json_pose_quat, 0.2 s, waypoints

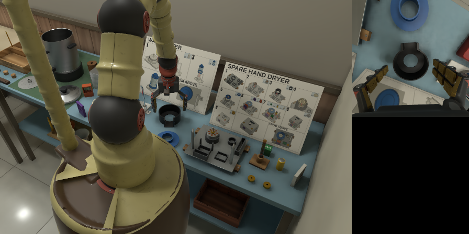R 517 296 56, 0 1 -100, -64 77 0, 127. Base. Camera -252 -451 969, 55 50 -67, 66 -75 -2
{"arm": {"position": [0.517, 0.296, 0.056], "rotation": [0.002, -0.338, 0.941, 0.002], "gripper": 0.127}, "base": [0.000, 0.000, 0.000]}

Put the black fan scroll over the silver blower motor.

{"arm": {"position": [0.517, 0.296, 0.045], "rotation": [0.003, -0.339, 0.941, 0.002], "gripper": 0.128}}
